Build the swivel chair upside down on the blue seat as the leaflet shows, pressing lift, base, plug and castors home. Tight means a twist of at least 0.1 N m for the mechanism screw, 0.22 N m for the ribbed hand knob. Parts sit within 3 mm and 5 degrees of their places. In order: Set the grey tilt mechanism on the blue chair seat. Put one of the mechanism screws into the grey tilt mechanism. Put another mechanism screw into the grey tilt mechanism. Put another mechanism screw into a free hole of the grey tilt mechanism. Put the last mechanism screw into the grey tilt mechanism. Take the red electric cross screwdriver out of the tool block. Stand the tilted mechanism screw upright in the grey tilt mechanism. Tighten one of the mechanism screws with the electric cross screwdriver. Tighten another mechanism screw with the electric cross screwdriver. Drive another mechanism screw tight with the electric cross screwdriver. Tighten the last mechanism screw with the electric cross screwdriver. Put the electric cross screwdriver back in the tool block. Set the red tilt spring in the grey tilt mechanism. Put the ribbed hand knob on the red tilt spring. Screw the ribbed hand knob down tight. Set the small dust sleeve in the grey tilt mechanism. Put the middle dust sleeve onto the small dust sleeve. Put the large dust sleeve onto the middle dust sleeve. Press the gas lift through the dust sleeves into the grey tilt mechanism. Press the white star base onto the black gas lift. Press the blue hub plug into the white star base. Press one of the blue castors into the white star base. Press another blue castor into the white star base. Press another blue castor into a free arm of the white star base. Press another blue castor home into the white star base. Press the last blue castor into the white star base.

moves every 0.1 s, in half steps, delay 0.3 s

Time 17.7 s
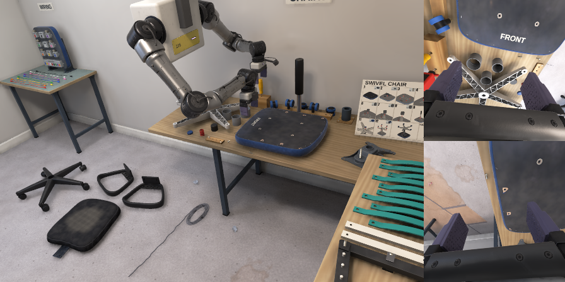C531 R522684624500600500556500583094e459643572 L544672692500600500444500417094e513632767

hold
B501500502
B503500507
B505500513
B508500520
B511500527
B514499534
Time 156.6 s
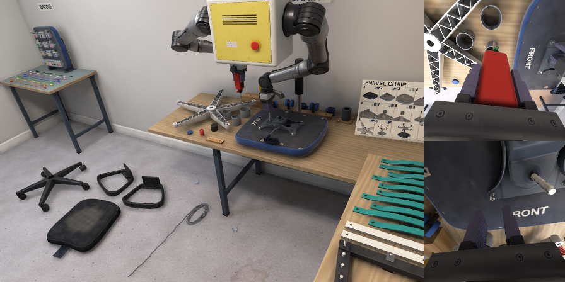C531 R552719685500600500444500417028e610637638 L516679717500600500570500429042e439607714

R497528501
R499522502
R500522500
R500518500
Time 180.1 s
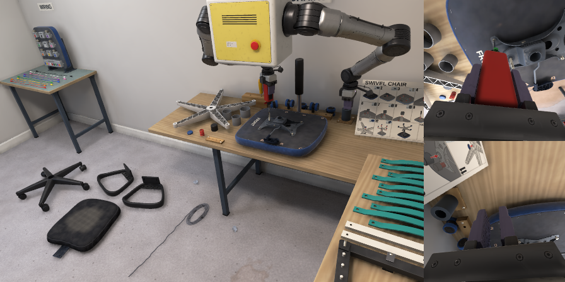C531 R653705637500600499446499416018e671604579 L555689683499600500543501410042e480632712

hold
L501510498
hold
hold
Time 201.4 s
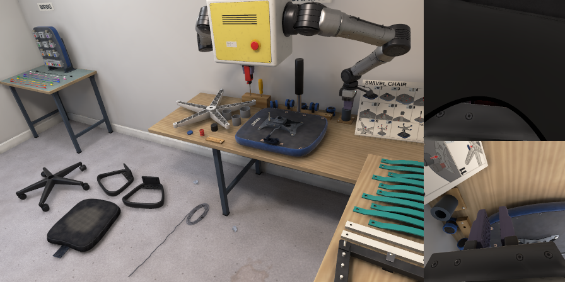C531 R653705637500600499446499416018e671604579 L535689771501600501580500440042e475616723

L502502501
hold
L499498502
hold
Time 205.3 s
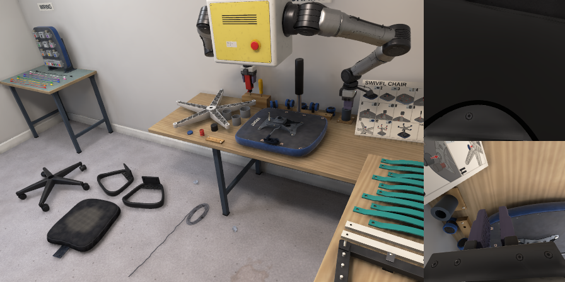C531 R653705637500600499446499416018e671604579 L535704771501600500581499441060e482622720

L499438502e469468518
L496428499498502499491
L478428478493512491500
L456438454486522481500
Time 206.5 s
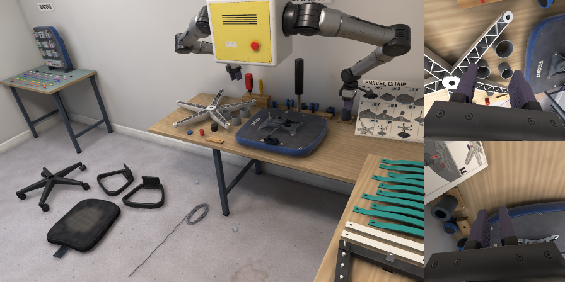C531 R653705637500600499446499416018e671604579 L510692745519597486551478417051e439610712

L428558428510526496500
L427556424510524497500
L428552422512524498500
L425546423513522499500
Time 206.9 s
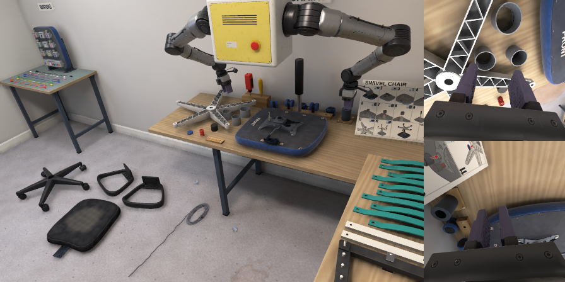C531 R653705637500600499446499416018e671604579 L491706727521597488530482406051e428608705

L424540420514522501500
L423536418514522503500
L424530416513520505500
L423526413512520507500
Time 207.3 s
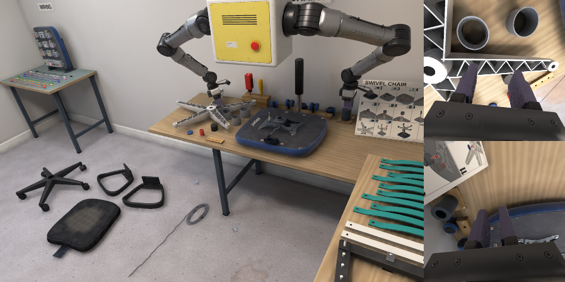C531 R653705637500600499446499416018e671604579 L475716709519598494513492401051e420605699

L423524413510518513500
L426522416508516518500
L440520429504512521500
L459518451501508520500
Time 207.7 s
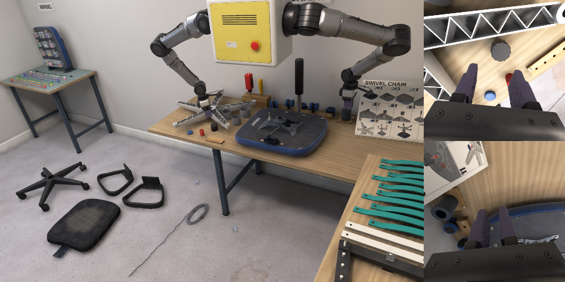C531 R653705637500600499446499416018e671604579 L460721693513599499500499400051e414604692

L477510476499504513500
hold
L500500500
hold
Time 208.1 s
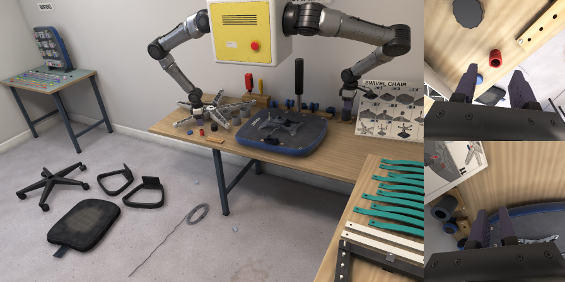C531 R653705637500600499446499416018e671604579 L450725681500600501493501400051e412606688

hold
hold
L499516502500500500487
L499534502
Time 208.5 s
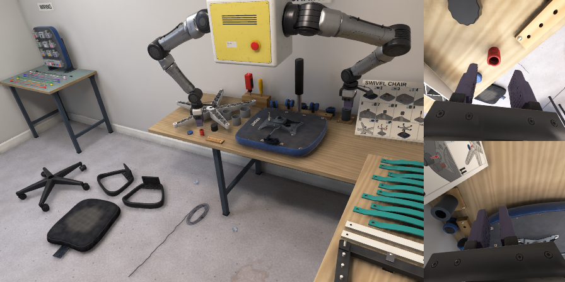C531 R653705637500600499446499416018e671604579 L450725681500600500493500400051e412606688

L502544501
L502548501500502500500
L500544500
L500536500
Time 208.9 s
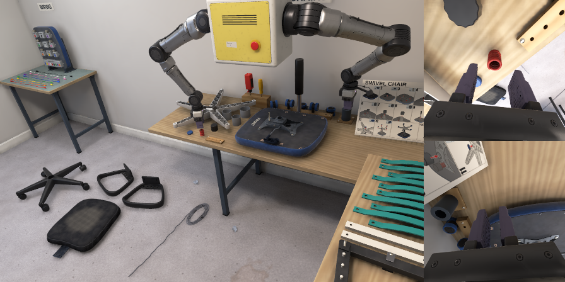C531 R653705637500600499446499416018e671604579 L450731681500600500493500400043e414612686

L500524500
L500512500
L498506499
L497502501
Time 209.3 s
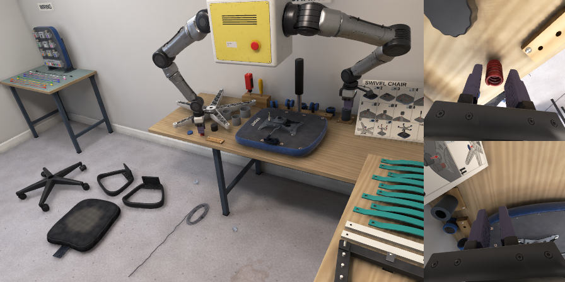C531 R653705637500600499446499416018e671604579 L450739681500600500493500400038e417618684

hold
L500498500500500500483
L500500500
hold
hold
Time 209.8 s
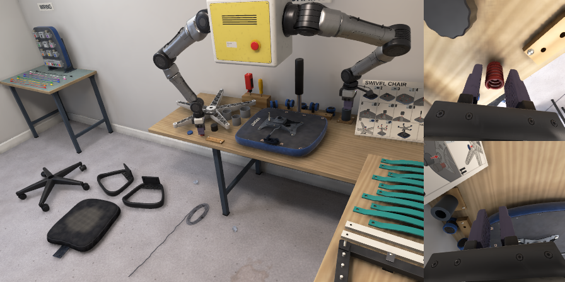C531 R653705637500600499446499416018e671604579 L450740681500600500493500400038e417619684

hold
hold
hold
hold
L500482500
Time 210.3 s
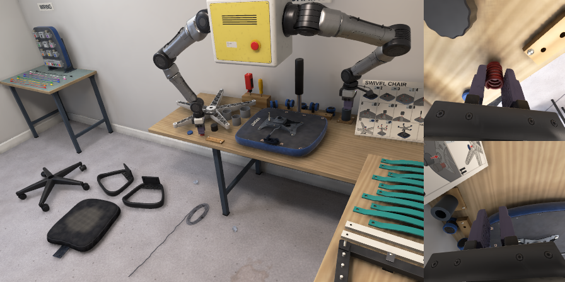C531 R653705637500600499446499416018e671604579 L450740681500600500493500400026e417619684

L505460498497500501500
L529442497488504502500
L559432491478510502500
L588434486474512500500
L603442481475510497500
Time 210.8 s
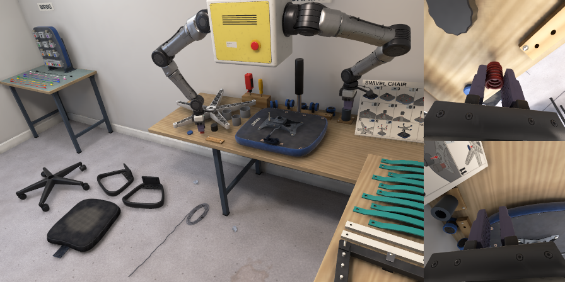C531 R652705637500600499446499416018e671604579 L452732681499600497491497400026e416613687

L608450477480510496500
L612454478484510496500
L615458481488510493500e541534521
L615460481491510494500
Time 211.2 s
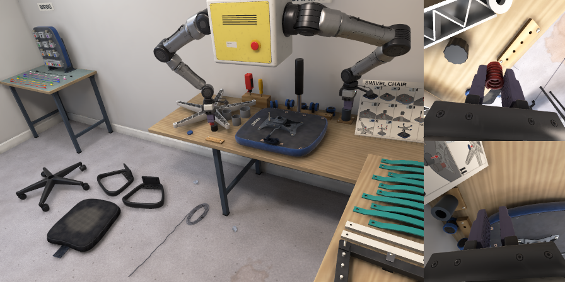C531 R653705637500600499446499416018e671604579 L476718676499598478482478404026e420613694

L613460481495512496500
L614462479500514496500
L613466481503516497500
L614468483505516498500
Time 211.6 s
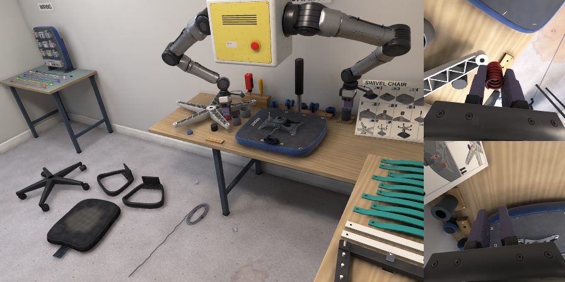C531 R653705637500600499446499416018e671604579 L502709672500596473473474407026e430622697

L616472486509518499500
L617476488513520499500
L617484488520522497500
L613494487525522497500
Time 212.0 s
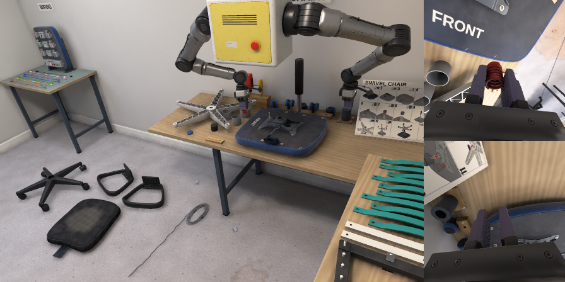C531 R653705637500600499446499416018e671604579 L527702668498598479460480411026e449635700

L591502487525518497500
L565506487521514496500
L531506493512508496500
L509502499505504498500
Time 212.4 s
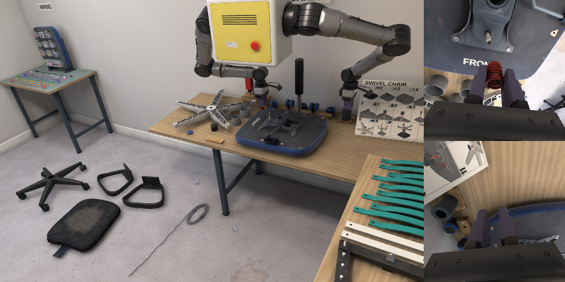C531 R653705637500600499446499416018e671604579 L548701666498600494448494415026e473644699

L499500502
hold
L498504499
L499516497
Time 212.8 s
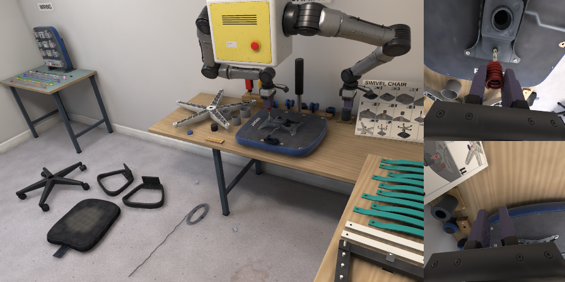C531 R653705637500600499446499416018e671604579 L552702665500600500444500417026e478646698

L497532497498500499500e500502496
L497548497
L500556500
L500556500
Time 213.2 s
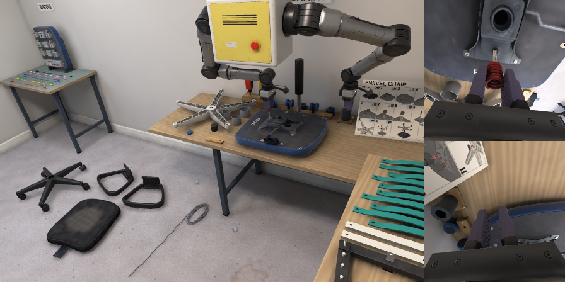C531 R653705637500600499446499416018e671604579 L552705664500600500444500417026e478646697

L500548500
L500530500
L500514500
L500506500
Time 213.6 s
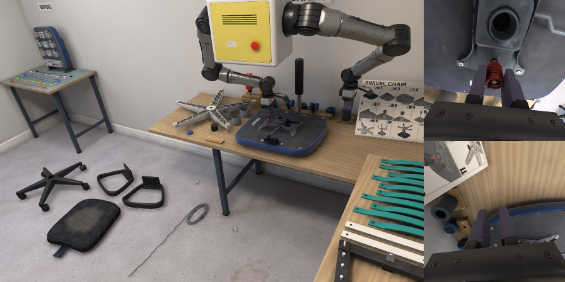C531 R653705637500600499446499416018e671604579 L552717664500600499444500417026e479648694

hold
hold
L500500500500500500516
hold
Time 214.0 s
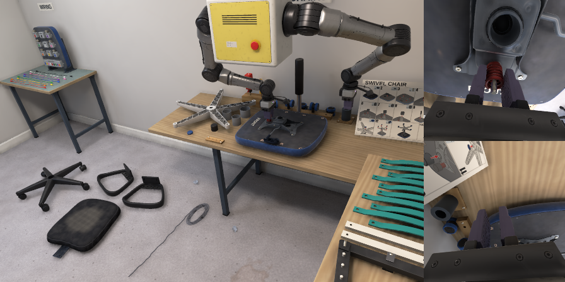C531 R653705637500600499446499416018e671604579 L552719664500600500444500417026e479649693

hold
hold
hold
hold
L500490500
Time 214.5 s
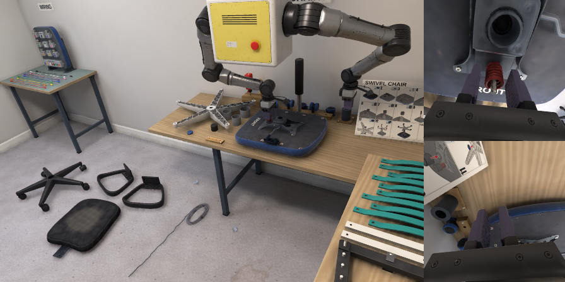C531 R653705637500600499446499416018e671604579 L552719664500600500444500417042e479649693

L500470500
L489450506499492502526
L470436516496478505500
L441442528493464506500
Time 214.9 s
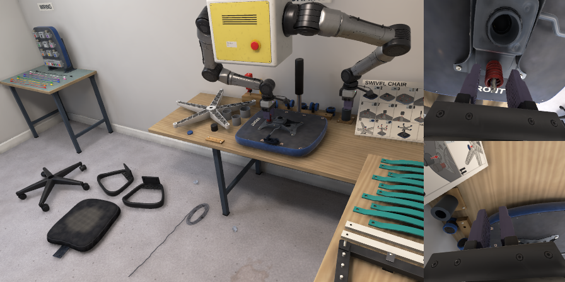C531 R653705637500600499446499416018e671604579 L551715664500600500445500417042e478648694

L413466539491452507500
L396492540491448505500
L388510537495450502500
L388522533497456501500e395450494
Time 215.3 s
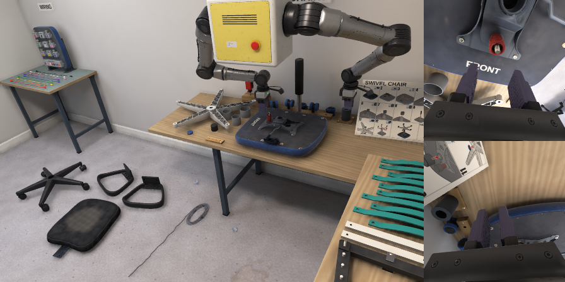C531 R653705637500600499446499416018e671604579 L540705670497600495467494406059e465643697

L390530532500460500500e404446492
L392534532503464499500e415448487
L390536533504466501500
L390538533506468502500
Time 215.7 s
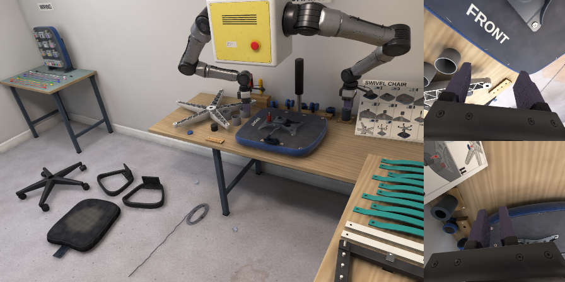C531 R653705637500600499446499416018e671604579 L515709678499600491501491400068e441633696

L393540535506470500500
L395542538506472500500
L396544540506474502500
L411540535506478502500
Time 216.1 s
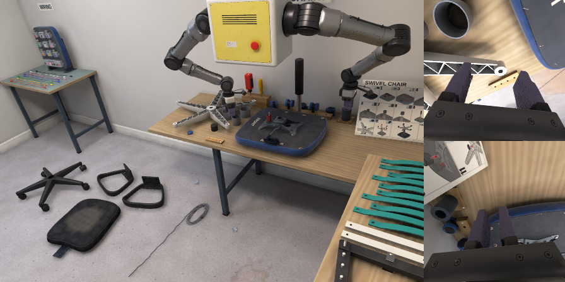C531 R653705637500600499446499416018e671604579 L488719686500600495529495404068e426622693

L431534526506482500500
L460524514504488500500
L485512505
L499502502
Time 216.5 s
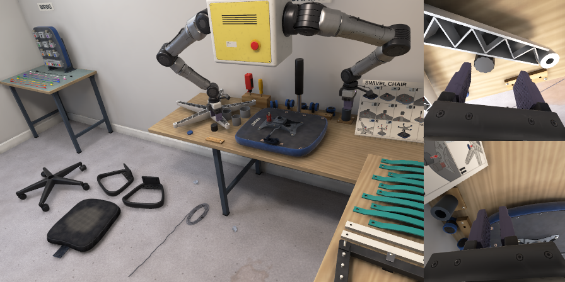C531 R653705637500600499446499416018e671604579 L472726693500600499542499409068e420617690

hold
hold
L498516499500502500495
L498534499
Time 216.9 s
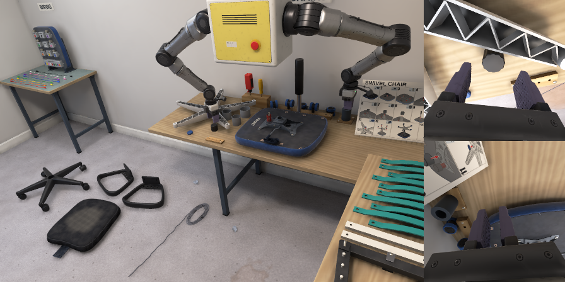C531 R653705637500600499446499416018e671604579 L469728694500600500544500410068e420617690

L498544499
L500548500
L499544502502500501495
L500534500
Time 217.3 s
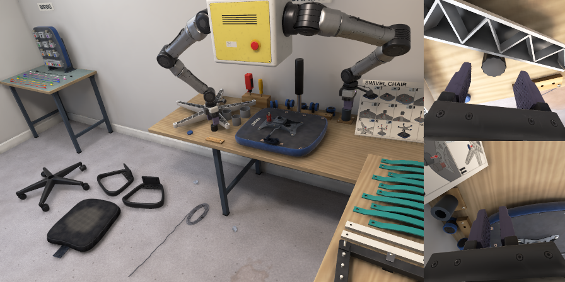C531 R653705637500600499446499416018e671604579 L469734694500600500544500410063e422621689

L500522500500500500497
L500514500
hold
L500502500
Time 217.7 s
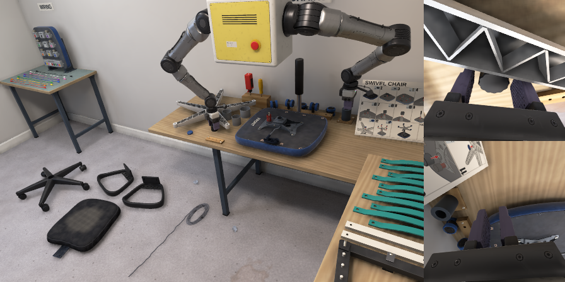C531 R653705637500600499446499416018e671604579 L469742694500600500544500410055e426627687

L498500499500500500495
hold
L500500500500500500495
hold
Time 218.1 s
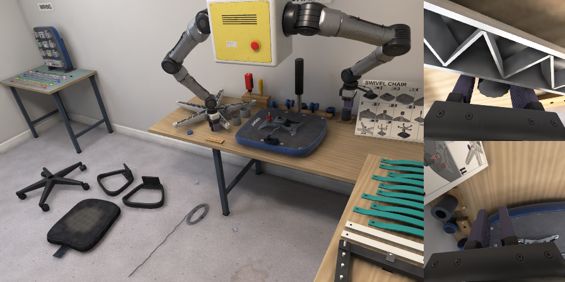C531 R653705637500600499446499416018e671604579 L469743694500600500544500410050e426627686

L500500500500500500495
hold
L500500500500500500495
hold
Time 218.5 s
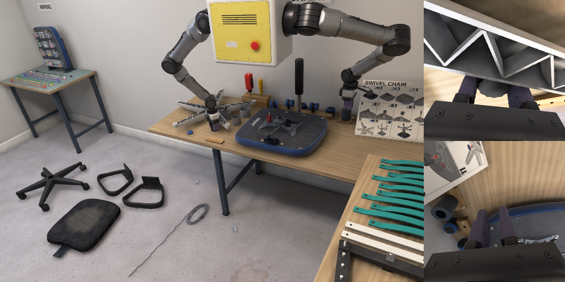C531 R653705637500600499446499416018e671604579 L469743694500600500544500410044e426627686

L499500502500500500495
hold
L500500500
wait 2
L500484500
L501462498499498502500
L503436493494490504500
L509416482487482506500e477448525
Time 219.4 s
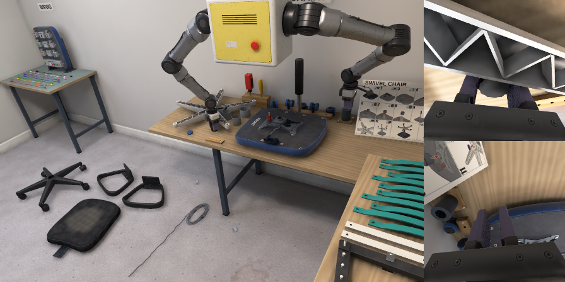C531 R653705637500600499446499416018e671604579 L469740694500600500544500410043e425626687

L525408471481474510500
L543410463478466513500
L563418461478464511500
L579430463483464510500
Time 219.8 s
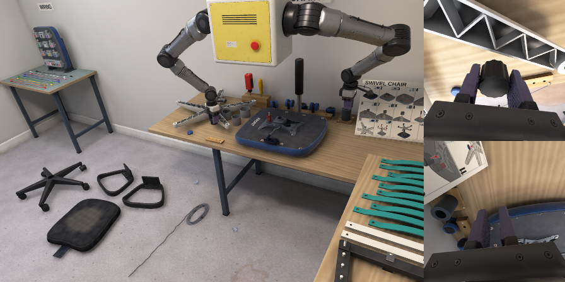C531 R652705637500600499446499416018e671604579 L471724690495600492555495417043e421616691

L592444468489464511500
L599456473494464510500
L604468477501466509500
L606480482508466507500
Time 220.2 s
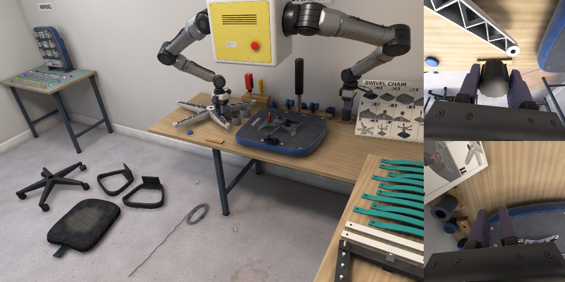C531 R652705637500600499446499416018e671604579 L488709682491597478576492436043e424619693

L609490485512464507500
L610496488517464507500e587574487
L611498486521466506500e593572483
L609498481523466503500e596566476
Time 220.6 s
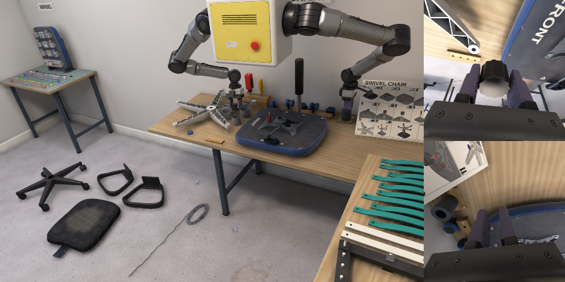C531 R653705637500600499446499416018e671604579 L514704678491598481592501462043e437634691

L607500474520470497500
L602502472518474492500
L585504476513482490500
L559508481508490490500
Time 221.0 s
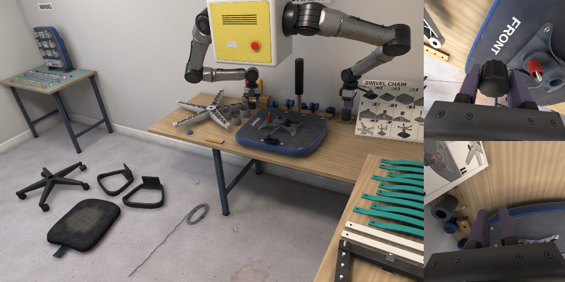C531 R653705637500600499446499416018e671604579 L535703674493599493598506483043e458648686

L530506490505494493500
L507502499501498496500
hold
hold
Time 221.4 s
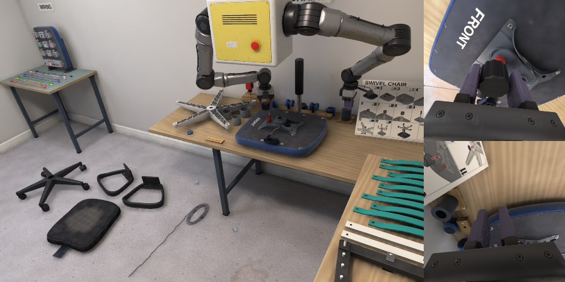C531 R653705637500600499446499416018e671604579 L549705669500600500600500494043e469654680

L509500484
L514502469
L513508473
L506514485
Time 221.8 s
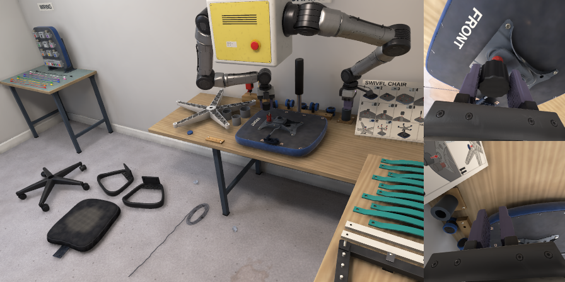C531 R653705637500600499446499416018e671604579 L550705669500600500600500493043e469655680

hold
L500502500
hold
hold
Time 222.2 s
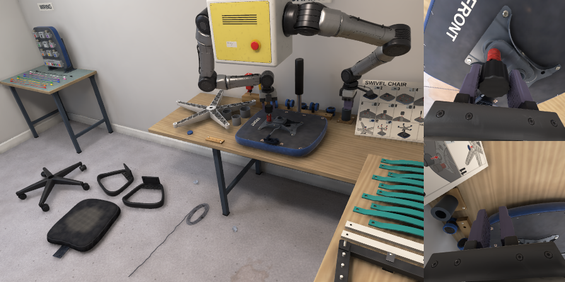C531 R653705637500600499446499416018e671604579 L552707664500600500600500493043e471656677

L500500500
L500502500
L502506501
L502508501
L500508500
L500508500
L500508500
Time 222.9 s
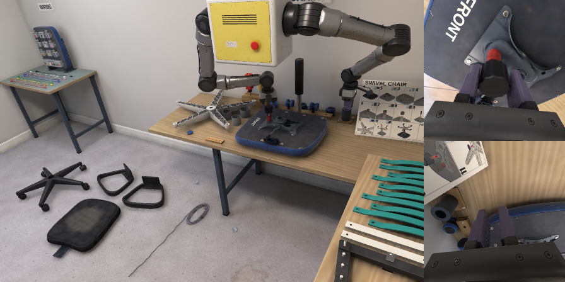C531 R653705637500600499446499416018e671604579 L552708665500600500600500493043e471656677

L500508500
L500508500
L500506500
hold
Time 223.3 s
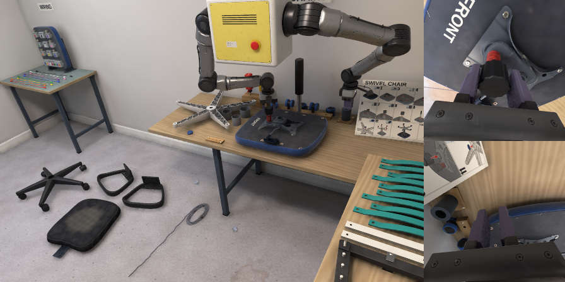C531 R653705637500600499446499416018e671604579 L552710665500600500600500493043e471656676

L500500500
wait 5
L500500500500506500500
L500500500500542500500
L500500500500582500500
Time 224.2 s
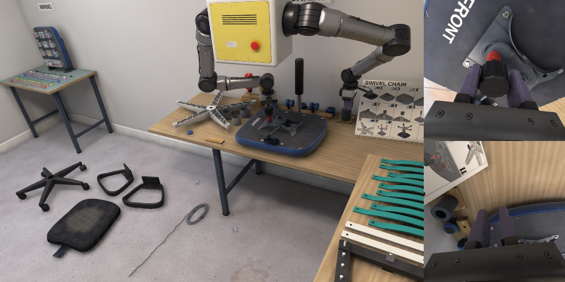C531 R653705637500600499446499416018e671604579 L552710665500600500600500493043e471657676

L500500500500598500500
L500500500500600500500e521470560
L500500500500600500500
L500500500500602500500
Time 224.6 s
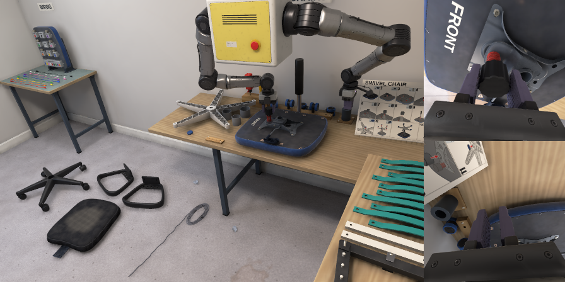C531 R653705637500600499446499416018e671604579 L552710665500600500588500453043e473653684

L500500500500602500500
L500500500500600500500
L500500500500602500500e533466548
L500500500500602500500
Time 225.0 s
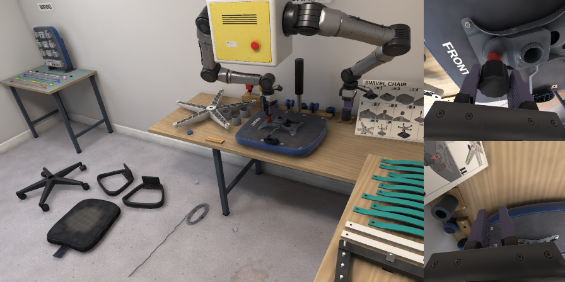C531 R653705637500600499446499416018e671604580 L552710664500600500531500405043e479646696

L500498500500602500500
L500498500500600500500
L500498500500600500500
L500498500500602500500e542460534
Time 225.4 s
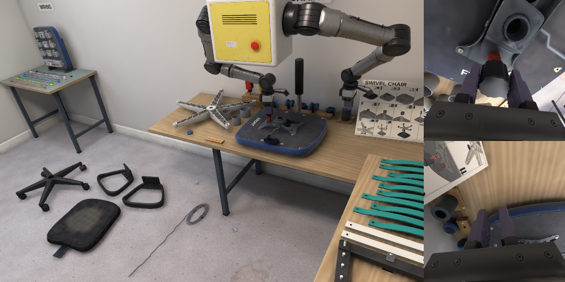C531 R653705637500600499446499416018e671604579 L552710664500600500447500415043e486639705

L500498500500602500500
L500498500500602500500
L500498500500600500500
L500498500500600500500
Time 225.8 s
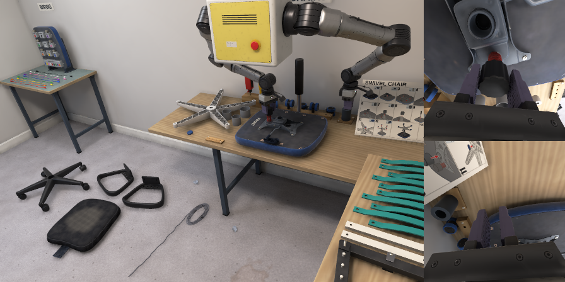C531 R653705637500600499446499416018e671604580 L552710664500600500405500467043e494631712

L500498500500602500500
L499498502500602500500e546464514
L499498502500602500500e523482507
L499498502500600500500e510492502
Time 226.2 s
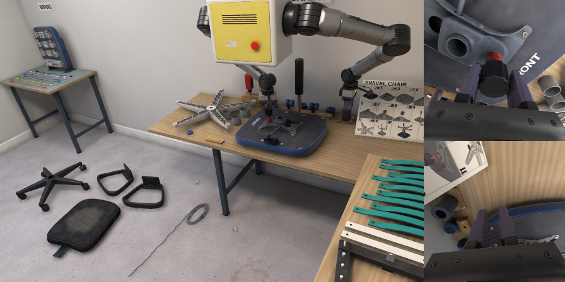C531 R653705637500600499446499416018e671604580 L552710664500600500414500551043e505623717

L499498502500600500500e504496500
L500498500500594500510e503500499
L500498500500560500508
hold
